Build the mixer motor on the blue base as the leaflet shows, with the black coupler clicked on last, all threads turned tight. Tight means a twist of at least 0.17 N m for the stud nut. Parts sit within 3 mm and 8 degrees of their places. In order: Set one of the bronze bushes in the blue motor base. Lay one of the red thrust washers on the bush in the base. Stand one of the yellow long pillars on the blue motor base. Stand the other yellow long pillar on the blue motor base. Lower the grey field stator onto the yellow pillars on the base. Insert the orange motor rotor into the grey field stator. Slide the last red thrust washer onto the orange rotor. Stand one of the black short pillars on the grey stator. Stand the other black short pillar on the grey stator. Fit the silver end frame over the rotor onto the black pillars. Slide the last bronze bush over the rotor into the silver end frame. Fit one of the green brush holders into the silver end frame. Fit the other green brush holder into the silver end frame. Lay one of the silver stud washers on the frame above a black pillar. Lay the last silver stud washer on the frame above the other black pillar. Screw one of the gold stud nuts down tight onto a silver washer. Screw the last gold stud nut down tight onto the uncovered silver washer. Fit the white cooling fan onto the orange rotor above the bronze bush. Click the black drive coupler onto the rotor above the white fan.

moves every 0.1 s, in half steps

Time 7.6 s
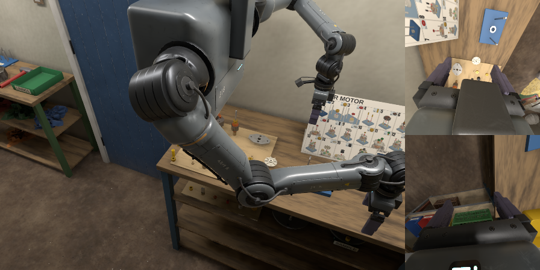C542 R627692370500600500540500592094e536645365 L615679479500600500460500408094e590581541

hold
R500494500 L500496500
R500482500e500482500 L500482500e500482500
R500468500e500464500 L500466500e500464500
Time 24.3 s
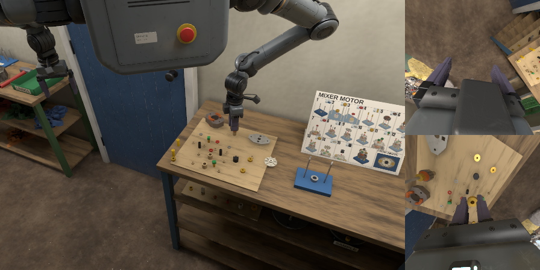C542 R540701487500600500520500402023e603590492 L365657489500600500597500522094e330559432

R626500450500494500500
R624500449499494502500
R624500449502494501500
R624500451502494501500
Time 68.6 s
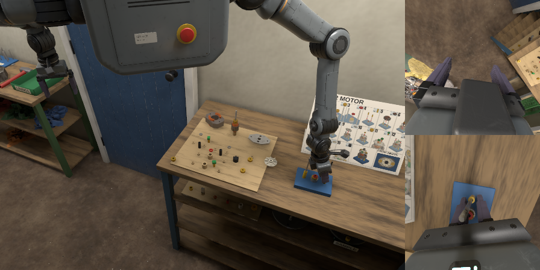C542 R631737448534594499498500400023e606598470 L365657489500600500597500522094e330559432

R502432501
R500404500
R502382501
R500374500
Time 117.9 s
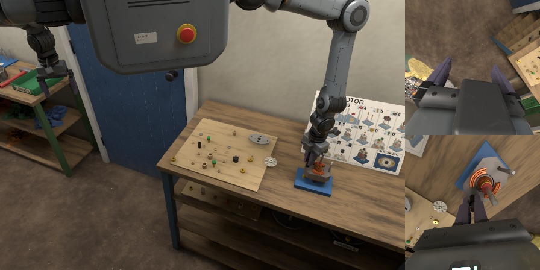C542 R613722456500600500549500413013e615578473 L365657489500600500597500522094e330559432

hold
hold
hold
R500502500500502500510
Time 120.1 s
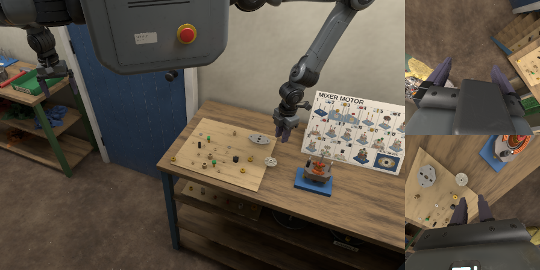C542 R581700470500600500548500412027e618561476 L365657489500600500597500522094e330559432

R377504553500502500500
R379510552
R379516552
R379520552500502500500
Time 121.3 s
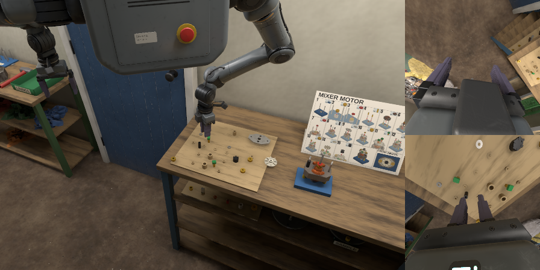C542 R504724504500600500545500411027e574615499 L365657489500600500597500522094e330559432

R445574523500500500500
R473560513
R491540505
R502520501
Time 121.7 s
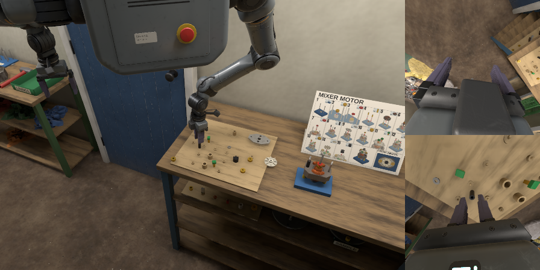C542 R499736507500600500545500411027e562622499 L365657489500600500597500522094e330559432

hold
R502500501
hold
hold
hold
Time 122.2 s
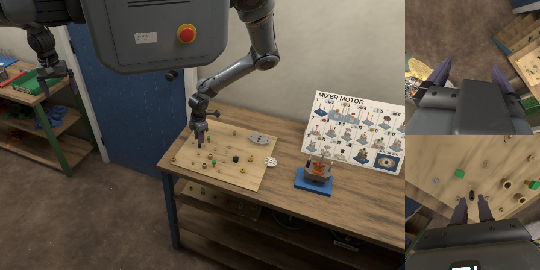C542 R499736507500600500545500411027e562622499 L365657489500600500597500522094e330559432

hold
R500514500
R501526503
R500526500
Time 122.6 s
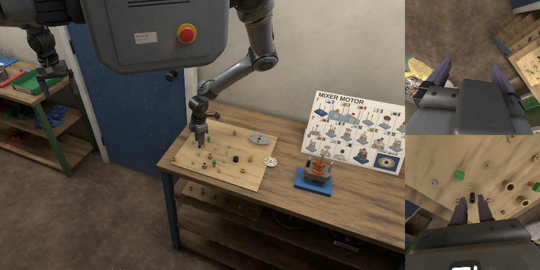C542 R499740507500600500545500411027e560623499 L365657489500600500597500522094e330559432

R500522500500500500482
R500514500
R500506500
hold
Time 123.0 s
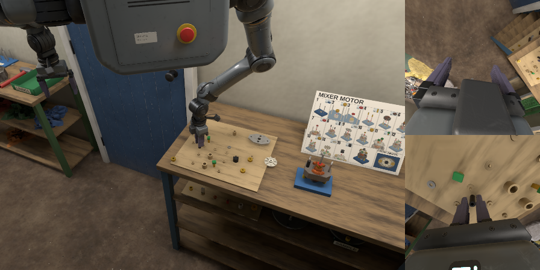C542 R499742507500600500545500411014e558624498 L365657489500600500597500522094e330559432

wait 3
R500500500500500500496
hold
hold
R500484500
R500464500e521486511
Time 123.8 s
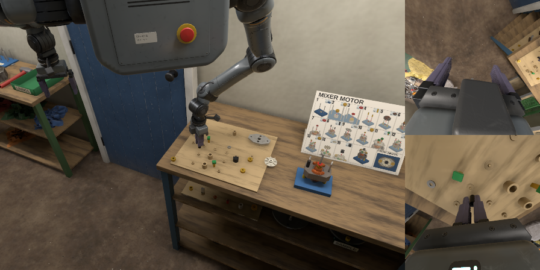C542 R499741507500600500545500411012e559623498 L365657489500600500597500522094e330559432

R507436499e540476514
R516408493e556470510
R537394485e571462505
R555390477
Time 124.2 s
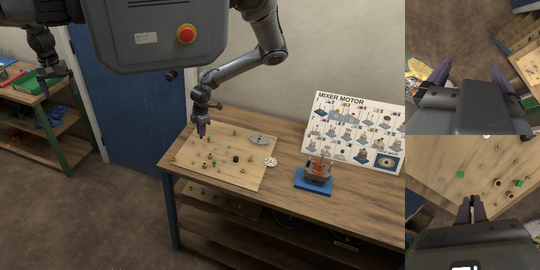C542 R503722505500600501545501411012e571617500 L365657489500600500597500522094e330559432

R573396469
R587408462
R600426457498498499500
R610444452
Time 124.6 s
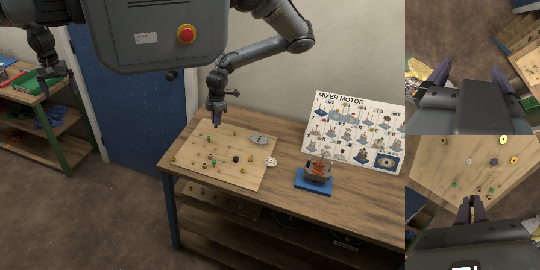C542 R521702497500600500545500411012e592603496 L365657489500600500597500522094e330559431

R616464448
R620478445
R622488446
R621496448500498500500
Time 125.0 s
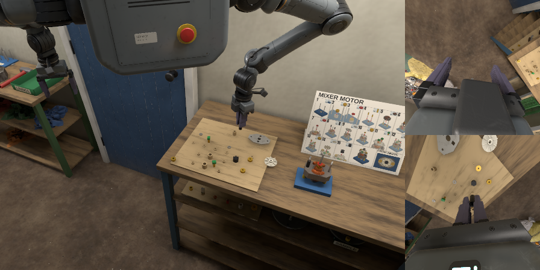C542 R547696485500600500546500411012e611580484 L365657489500600500597500522094e330559431

R621500448
R621500448
R623500449502498501500
R621500448
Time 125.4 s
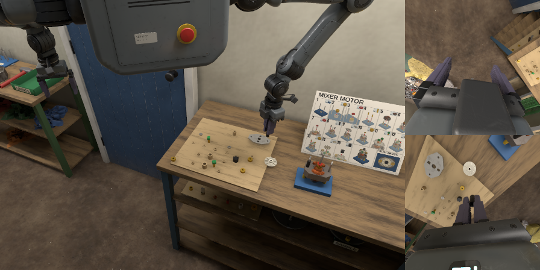C542 R574696473500600500547500412012e617561477 L365657489500600500597500522094e330559432

R621500448
R621500448
R621500448
R622500446500498500500
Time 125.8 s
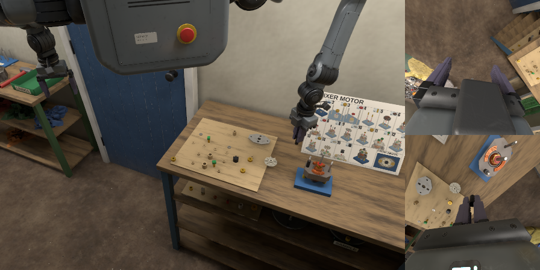C542 R602696461500600500547500412012e618553475 L365657489500600500597500522094e330559432

R619500447
R616502448
R595514457
R571526469
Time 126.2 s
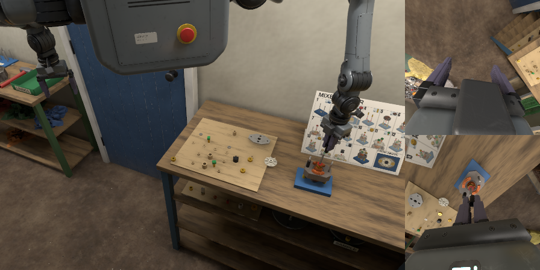C542 R627697450499600500548500412012e618556474 L365657489500600500597500522094e330559432

R539534484
R516532492
R503520499
hold
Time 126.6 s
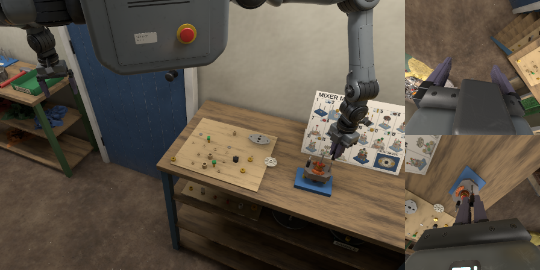C542 R632703448500600500548500412012e618563473 L365657489500600500597500522094e330559432

hold
hold
hold
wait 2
R504510502
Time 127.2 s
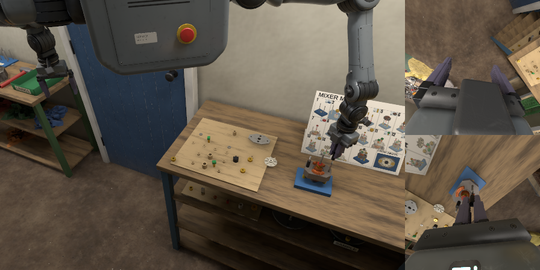C542 R632703448500600500548500412012e618563473 L365657489500600500597500522094e330559432

R507520503
R503522503
R502522501
R500532500
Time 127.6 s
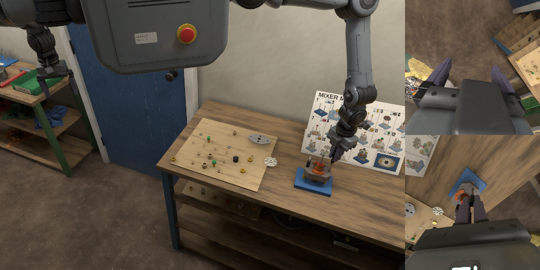C542 R633708448500600500548500412012e617568472 L365657489500600500597500522094e330559432

R500540500
R498526499
hold
hold
R500500500
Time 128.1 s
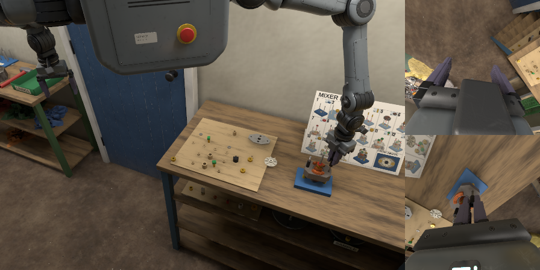C542 R633713448500600500548500412012e617573471 L365657489500600500597500522094e330559432

R500504500
R500516500
R500530500e491534501
R500538500501498498500
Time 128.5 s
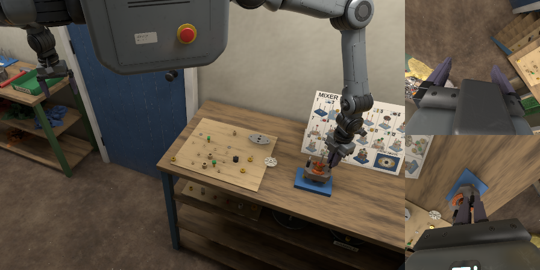C542 R633717448500600500548500412012e616577471 L365657489500600500597500522094e330559432

R500536500
R500524500
R500512500
hold
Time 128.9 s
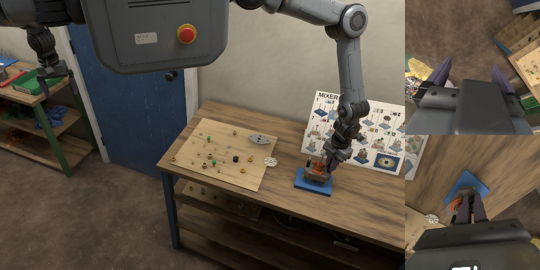C542 R633722448501600500549500413012e614583470 L365657489500600500597500522094e330559432

hold
R500502500500500500511
hold
hold
hold
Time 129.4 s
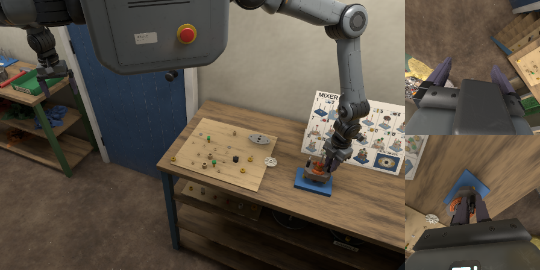C542 R633722448500600501549500413023e614583470 L365657489500600500597500522094e330559432

hold
hold
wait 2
R501484498
R500464500
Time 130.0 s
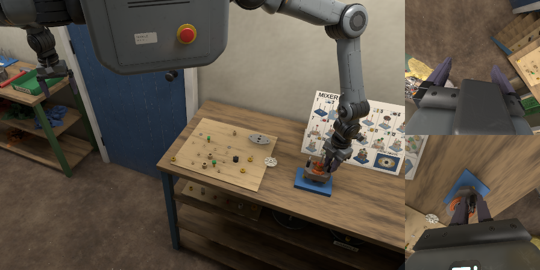C542 R633721448500600500549500413023e614582470 L365657489500600500597500522094e330559432

R504434502
R498412504500502500500
R488414514500506500500
R472434532501512503540
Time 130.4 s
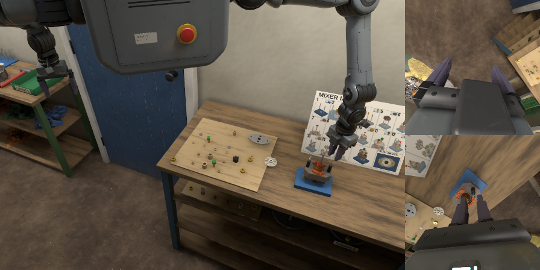C542 R632704449501600500547500412023e618564473 L365657489500600500597500522094e330559432

R448464559501520503540
R428490581500528500540
R415504597500534500540
R413510601499536502540
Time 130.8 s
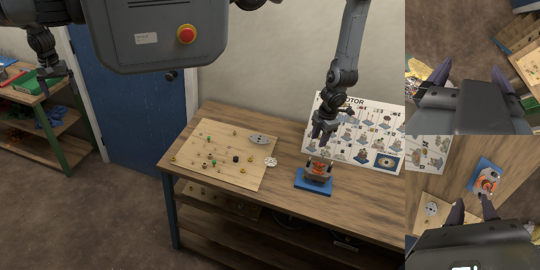C542 R617700466501600501528501404047e618555475 L365657489500600500597500522094e330559432

R413518601499536502534
R412528598500538500500
R414538594500538500500
R416546593499536502500
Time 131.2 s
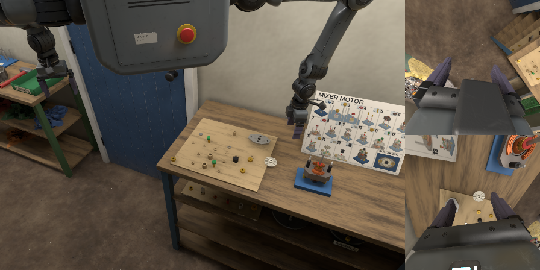C542 R598706488500600501499501400081e617563478 L365657489500600500597500522094e330559432

R422556591500534500500
R423566587500534500500e463594539
R427574583500534500500
R434580577500532500500
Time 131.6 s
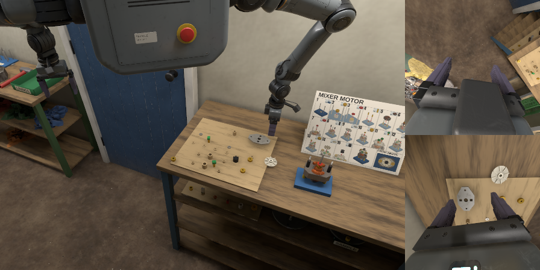C542 R581720508500600501473501404081e609583486 L365657489500600500597500522094e330559432

R449586555498524499500
R466584536500514500500
R484566517500508500500
R496542505
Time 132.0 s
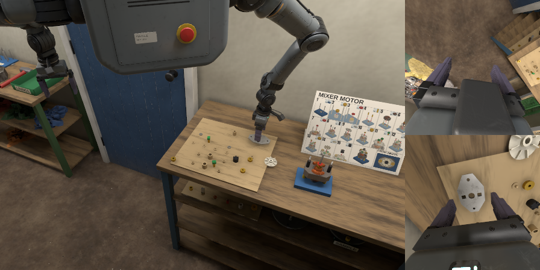C542 R573738517500600500460499408081e596601491 L365657489500600500597500522094e330559432

R502518501
hold
R500500500
hold
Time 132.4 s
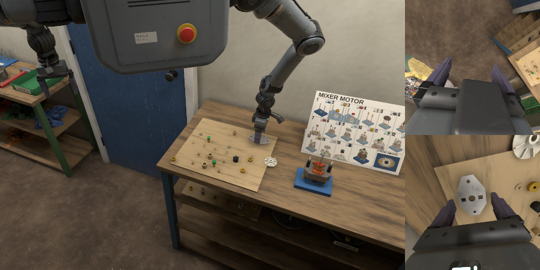C542 R573740517500600500460500408081e595603491 L365657489500600500597500522094e330559432

R500500500
hold
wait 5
R500514500
R499526502
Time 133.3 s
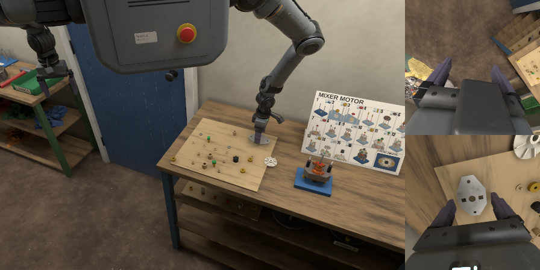C542 R573741518500600500460500408081e594604491 L365657489500600500597500522094e330559432

R498526499
R502520501501500498480
R502512501
R500506500
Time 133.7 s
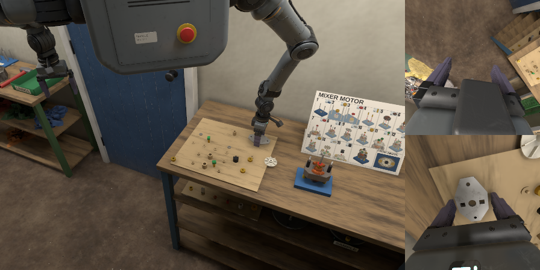C542 R573746518501600500460500408081e590608491 L365657489500600500597500522094e330559432

hold
R500500500
hold
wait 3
R500484500
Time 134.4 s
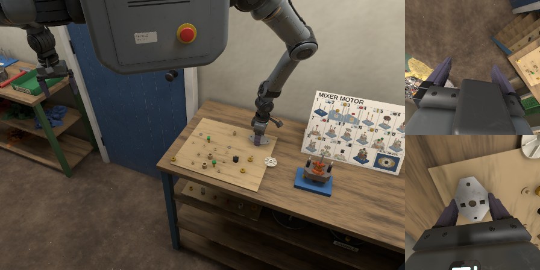C542 R573746518501600500460500408068e590608491 L365657489500600500597500522094e330559432

R500464500
R505432498
R507404494e562420497
R518386483e568404491
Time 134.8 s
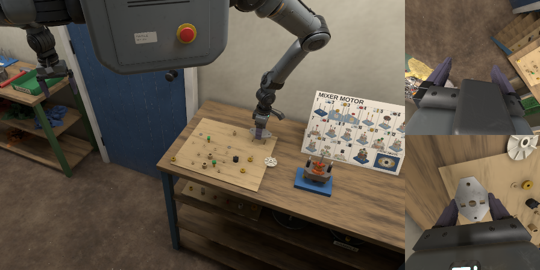C542 R574732517501600500460501408068e600596490 L365657489500600500597500522094e330559432

R525378469499498502500
R538384451
R548396435
R559416420500498500500
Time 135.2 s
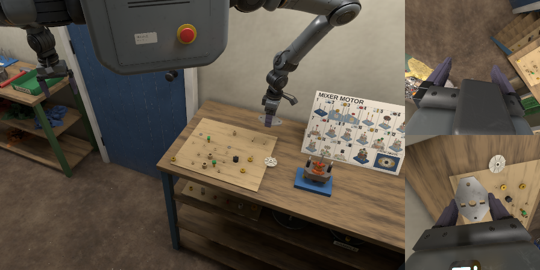C542 R582706507500600500461501408068e614572483 L365657489500600500597500522094e330559431

R570436408
R576458399
R581476397500498500500
R582490395500496500500
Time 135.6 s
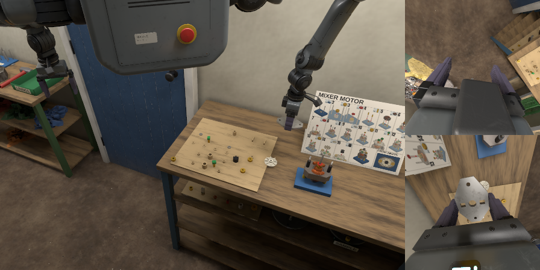C542 R598696485501600501462501407068e618553476 L365657489500600500597500522094e330559431

R583496393
R583500393500498500500
R578502398
R565514414500498500500
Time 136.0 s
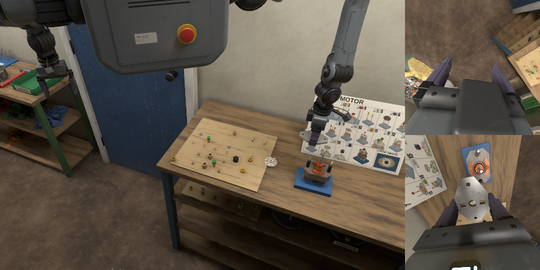C542 R616696461500600500464501407068e618552475 L365657489500600500597500522094e330559432

R550526436
R528532464
R510532487
R502520496
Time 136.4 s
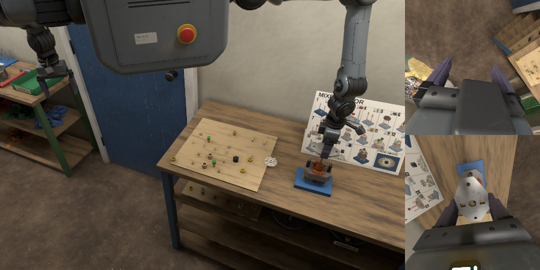C542 R623702452500600501464501407068e618560474 L365657489500600500597500522094e330559432

hold
hold
hold
hold
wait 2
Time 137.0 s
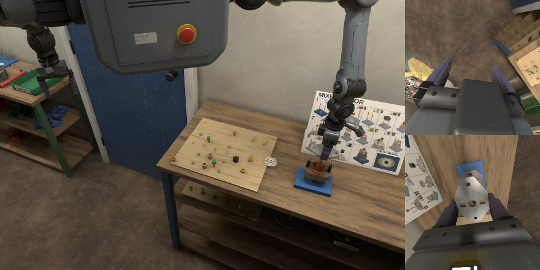C542 R623703452501600500464501407068e618561474 L365657489500600500597500522094e330559432

R500516500
R500532500
R497542501498500499500
R500544500
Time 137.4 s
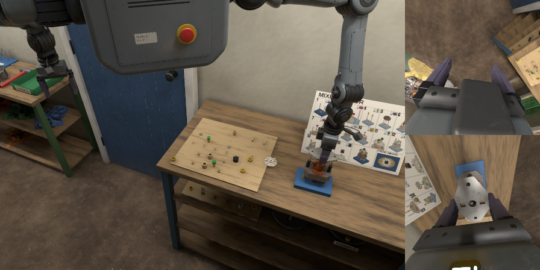C542 R623709452501600500464500407068e617567473 L365657489500600500597500522094e330559432

R499536502
R500526500
R502526501
R500528500
